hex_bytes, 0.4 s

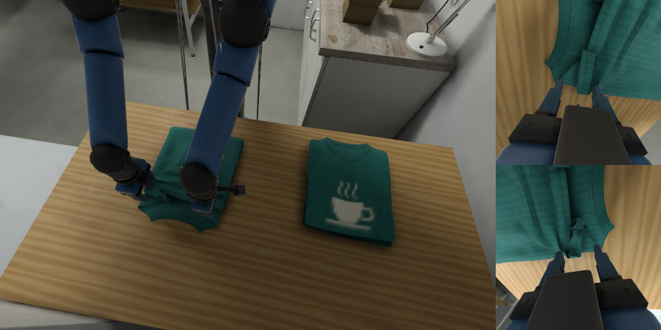R -279 713 331, 3 99 13, -19 14 -97, 58. L -84 712 284, 3 99 13, 18 -13 97, 58. Base. Camera 787, 3 86 51, 100 -3 0

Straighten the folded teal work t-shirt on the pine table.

8008008008008008006318267B47D585582E7EF633800800800
